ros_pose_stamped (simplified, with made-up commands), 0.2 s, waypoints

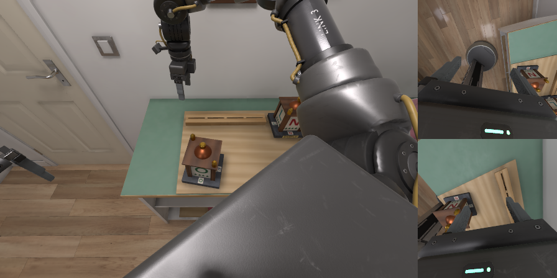R 584 -278 269, 0 1 -100, 70 -71 -1, 80. L 375 185 361, -1 0 -100, 46 -89 0, 110. Base. Head -36 53. Camera 110 -43 659, 48 -35 -80, -59 -81 0
right_pose: {position: {x: 0.5845, y: -0.2780, z: 0.2692}, orientation: {x: -0.925, y: -0.379, z: 0.000, w: 0.004}}
right_gripper: {position: 0.0799}
left_pose: {position: {x: 0.3753, y: 0.1849, z: 0.3612}, orientation: {x: -0.972, y: -0.237, z: 0.002, w: 0.001}}
left_gripper: {position: 0.1100}
base: {forward: 0.0000, left: 0.0000, turn_left: 0.000}
head: {pan: -0.630, tilt: 0.933}

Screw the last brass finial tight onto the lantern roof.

right_pose: {position: {x: 0.5945, y: -0.2830, z: 0.2634}, orientation: {x: -0.921, y: -0.390, z: -0.002, w: 0.001}}
left_pose: {position: {x: 0.3751, y: 0.1848, z: 0.3612}, orientation: {x: -0.972, y: -0.237, z: 0.003, w: 0.001}}
base: {forward: -0.0001, left: 0.0000, turn_left: 0.000}
